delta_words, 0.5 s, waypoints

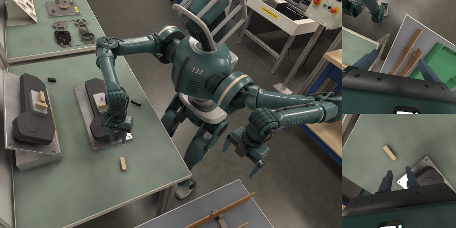R -127 763 542, -1 100 -9, -99 0 11, 36. L 308 659 412, 0 100 0, 64 0 -77, 110. Base. Camera 881, 8 73 67, 99 -11 0

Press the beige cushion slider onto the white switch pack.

R right 23 down 58 near 48 tipaway 5 ccw 25 tipleft 1 L right 0 tipaway 0 B500500500
